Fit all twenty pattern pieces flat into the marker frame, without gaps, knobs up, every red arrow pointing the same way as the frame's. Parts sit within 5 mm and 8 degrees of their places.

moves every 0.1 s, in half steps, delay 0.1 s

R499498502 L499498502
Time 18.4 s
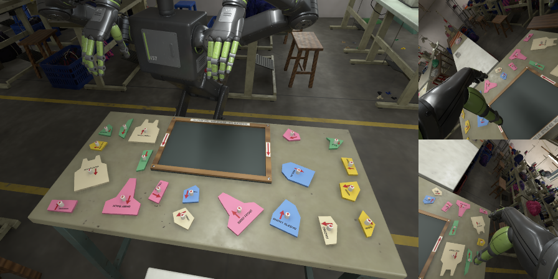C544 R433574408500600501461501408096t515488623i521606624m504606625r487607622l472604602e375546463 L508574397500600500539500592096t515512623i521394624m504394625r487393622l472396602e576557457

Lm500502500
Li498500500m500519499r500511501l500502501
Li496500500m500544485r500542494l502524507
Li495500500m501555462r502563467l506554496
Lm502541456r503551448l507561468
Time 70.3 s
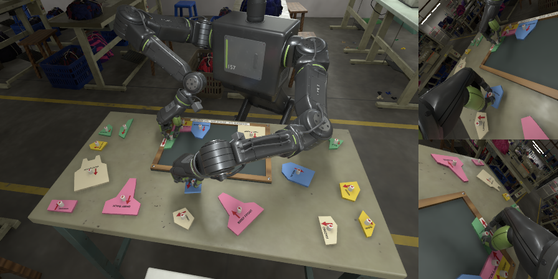C544 R463646409497600500404497472004t515533625i516559626m507544565r490543557l478541552e435562456 L486638354498600501574502432001t515466625i516444626m507455565r490457557l478458552e568606366

R471460484500490500500t500495500i500506500m500500504r500499503l500499503 L555496573e571518495
R447472470500484500500t500499500i500501500r500497504l501498504 L555498573
R419484454500476500500m500500502r500498504l501498503 L554498575
R400492444498468500500m499500502l501498503 L554500575501500498500
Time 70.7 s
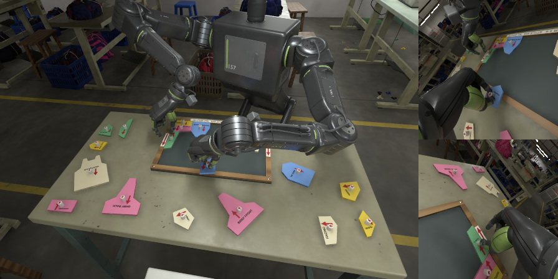C544 R457639406498600500406498466015t515526625i515568626m507544569r490541561l478540555e432558462 L498636368498600501574502432001t515466625i516444626m507455565r490457557l478458552e584609365

R392496440498466500500r500500502l500500502 L553500573
R392498440499466502500m500500502r500500502e479518530 L553498571
R392498438499466502500m500500502l500501501 L553498573
R392500438498466500500m500500502r500501502l500500501 L553500571
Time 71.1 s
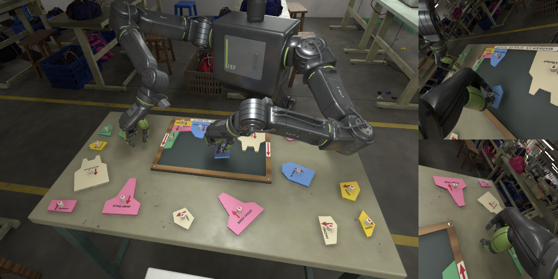C544 R435639392498600499417498444015t515526625i515568626m506544571r490539564l479539558e426561471 L509636384498600501574502433001t515466625i516444626m507455565r490457557l478458552e597611367

R392506438500466500500m500500502 L546508563
R394508440499468502500m500500502 L539518550
R408510446498472500500 L525524533
R425512457498476500500 L513526517
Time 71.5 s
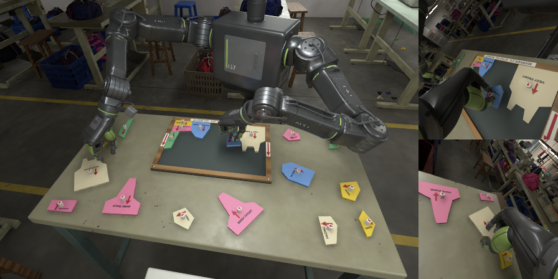C544 R412640378499600499434498425015t515526625i515567626m506544573r490540566l478539559e424568471 L519638398498600501574502433001t515466625i516444626m507455565r490457557l478458552e607613369

R454508472498484500500 L506518507502502500500
R478504487498492500500
R493500496 L500500502
hold
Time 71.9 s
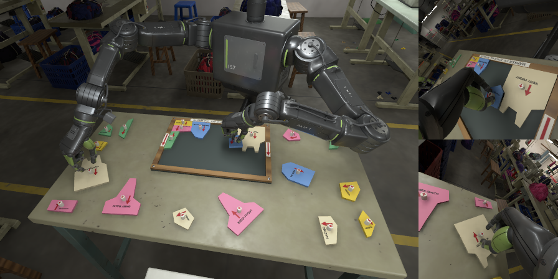C544 R401642371499600498444498417015t515526625i515567626m506544574r490540566l478539559e424575467 L521642400498600502573503432001t515466625i516444626m507455565r490457557l478458552e609614371

hold
hold
hold
R504508499t500506500i500493500 L500500498502504500500
R505520497 L499502496504508499500
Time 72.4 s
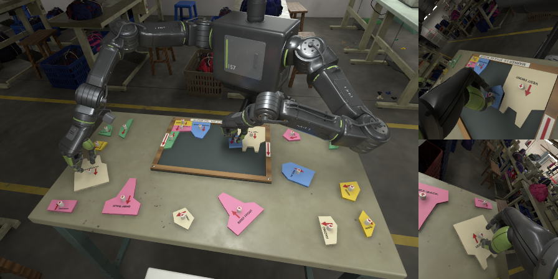C544 R400642371499600498444498417015t515526625i515567626m506544574r490540566l478539559e424575467 L521642400498600502573503432001t515466625i516444626m507455565r490457557l478458552e609614371

R503524497t500506500i501492500 L499504496
R500520500t500506500i501492500 L500504498
R500512502t500505500i501493500 L500506502
R501504504t500501499i501492499 L500510502
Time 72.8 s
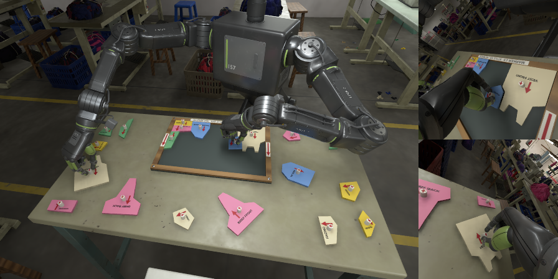C544 R401647370499600498444498417004t515532625i516559626m506544574r490540566l478539559e425578465 L521643399499600504571504429001t515466625i516444626m507455565r490457557l478458552e608615371

Rt500504499i501494498r500500499 L502510501
R500500502t501509497i502491496m500500497r500500497l501501498 L502508501
Ri501493497 L502506501
Rt501511497i501492497m500500497r500500497l501501497 L502502501
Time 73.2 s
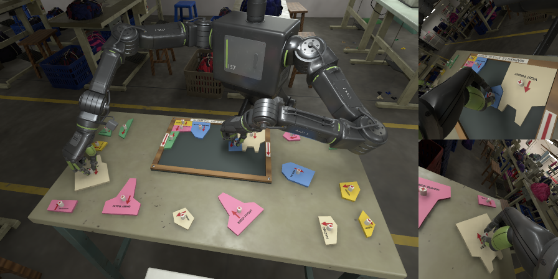C544 R401648370499600498444498417002t515533625i516555626m506544573r490540565l479539559e425578465 L521646399499600504571504429001t515466625i516444626m507455565r490457557l478458552e609616371

Rt501509498m500500497r500500497 L502500501
Rm500500497r500500497l500500498
Rm500500497r500500497l500500498
hold
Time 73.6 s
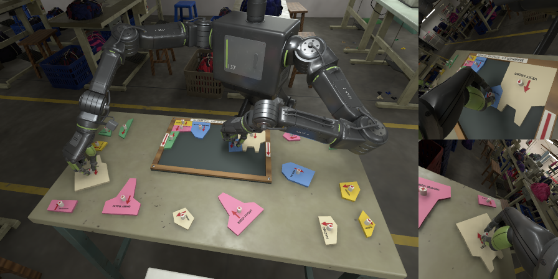C544 R401648370499600498444498417001t515534625i516556626m506544569r490540561l479540556e425578465 L521646399499600504571504429001t515466625i516444626m507455565r490457557l478458552e609616371

R500496502m500500497r500501498l500501498 Lt501493498i501506498
R502480501 Lt500498499i500502499
R509462502 Lt500501500i500499500
R536446505498504500500m500500498r500501498l500501499 Lt500503500i500497500
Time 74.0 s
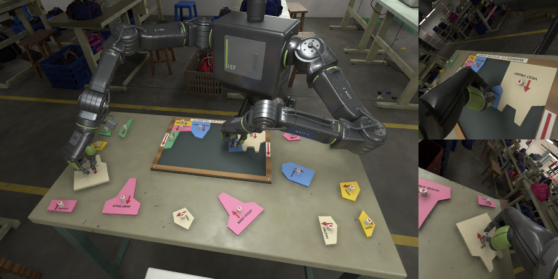C544 R401645370499600498444498417001t515534625i516556626m506544566r490541559l479541553e425578465 L521646399499600504571504429002t515467625i516443626m507455565r490457557l478458552e609616371

R568444510498510500500e506448509 L503494503498500499500t500505500i499495500
R598460513500514500500e514446499 L502480501t500510499i499488499m500502503r500500502l500501501
R621480515502516500500 L507466494t500505500i499491500m500502504r500503504l501503503
R630494517502518500500 L522464472m500500503r500503504l500501503
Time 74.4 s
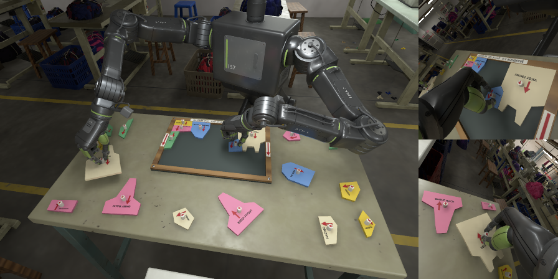C544 R417636373499600497437497422001t515534625i516556626m506544564r490542557l478541552e426568467 L521644399500600503571503429013t515474624i515435625m507457566r490458558l478459553e608616371

R634496516500518500500 L540472445i500499500m500500502r500501503l500501502
R632498517500518500500 L558484420500500502500t500499500i500501500m500500502r500500502l500500502e557470513
R632498517500518498500 L572494400r500500502e564472519
R634498516501518498500 L578496390m499500502r500501503l501500502e556472519
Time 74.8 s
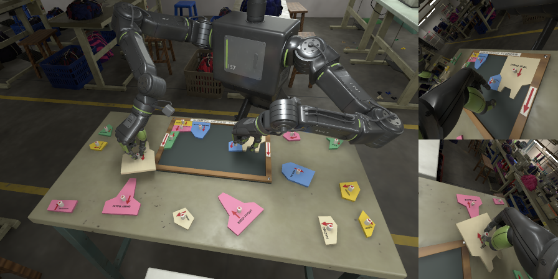C544 R445636377498600497427497432001t515534625i516556626m506544564r490542557l478541552e432561461 L531639385499600503571503429014t515474625i515432626m507457569r490460562l478461556e616610372

R632498517502518500500 L580498390498500500500m499500502r500500502e541480517
R630498517502516500500 L578496392m500500502r500500502l500500502e528484512
R630498517500516498500 L576498392m500500502l500500502e514486505
R630498519500518498500 L576498391m500500502r500500501
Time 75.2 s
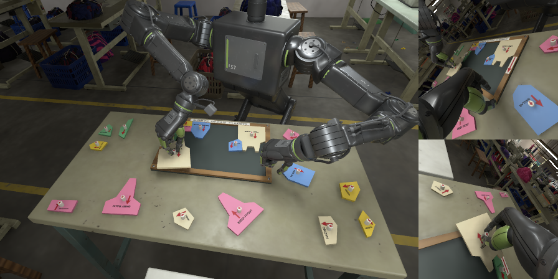C544 R474636380497600498419497442001t515534625i516556626m506544564r490542557l478541552e444557449 L549639360498600503571503430014t515474624i515432626m506457571r490460565l478461558e627605376

R627500520501518498500e582512439 L576500391498500499500
R609508516502516500500e562546443 L576504392m500499502
R586518514500512500500e541572451 L573508395498500500500
R554526511500508498500e524570465 L564510408
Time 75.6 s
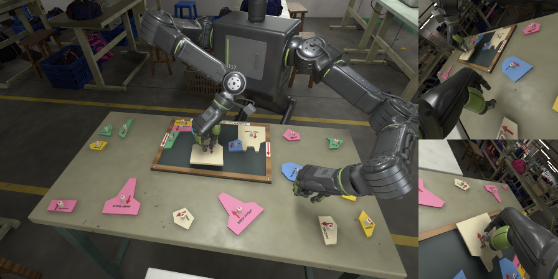C544 R500638384497600499412497452001t515534625i516556626m506544564r490542557l478541552e460561436 L566640336498600503571504430014t515474624i515432626m506457573r490460566l478461559e625604374

R526526506500504498500e511558479 L550510426498500499500
R509516504e501540489 L532506453
R503506503e500528494 L516502480497500497500
R501500504500500500500 L505500495
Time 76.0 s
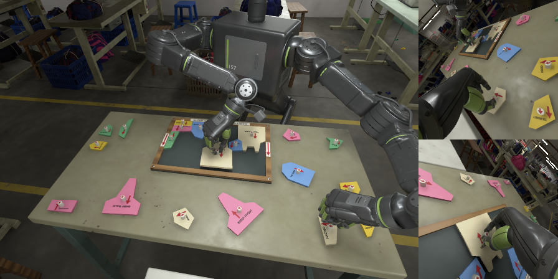C544 R505642385498600499411497455001t515534625i516556626m506544564r490542557l478541552e463573431 L576642321497600503571504430014t515474624i515433626m506457574r490460566l478461559e616602370

hold
hold
hold
hold
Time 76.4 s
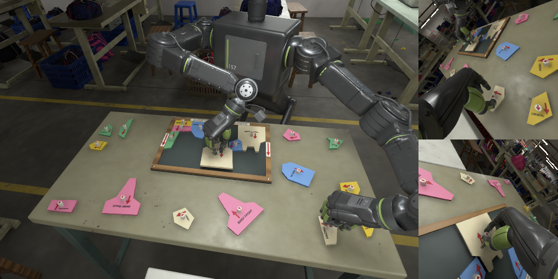C544 R506643385498600499411497455001t515534625i516556626m506544564r490542557l478541552e463575430 L576642321498600502571503430014t515474624i515433626m506457574r490460566l478461559e615602369

R499496502
R497496503 L497496503
hold
hold
R499498504
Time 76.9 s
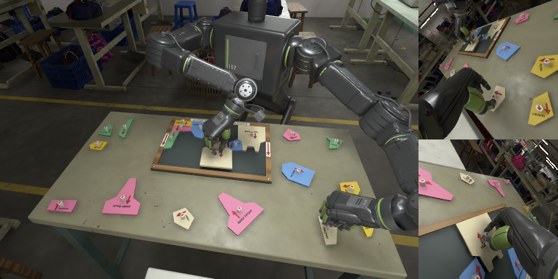C544 R505642385498600499411497455001t515534625i516556626m506544564r490542557l478541552e463575430 L576642321498600502571503430014t515474624i515433626m506457574r490460566l478461559e614602369

hold
hold
hold
hold
hold
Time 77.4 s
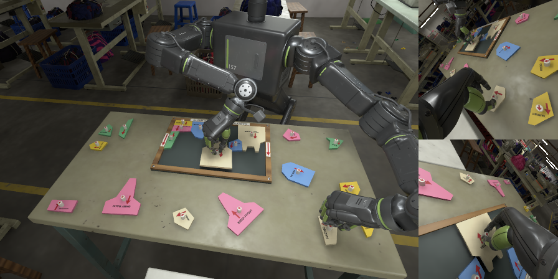C544 R505643385498600499411497455001t515534625i516556626m506544564r490542557l478541552e463575431 L576642321498600502571503430014t515474624i515433626m506457574r490460566l478461559e614602369

R498500499503502497500 L498508500t500495500i500506500
R497504497505504497500e501524496 L496520499
R498508499 L496526501t500495500i500507500
R499510502e501528496 L499522502t500495500i501507500
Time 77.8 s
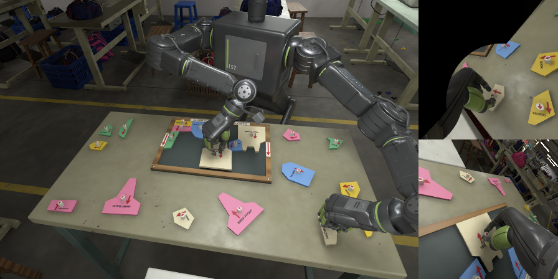C544 R505644384499600501410500456001t515534625i516556626m506544564r490542557l478541552e462577430 L575646320498600502571503430008t515470624i515438626m506457574r490460566l478461559e614602369

R502508501500500500500e503528495 L500512502t500495500i501507500
R504508499e507526494 L499502502t500495500i501507500
R504506499e503520497 Lt500499500i500504499
R504502499e503520497 Lt500495498i501507497m500500499r500499499l500500499
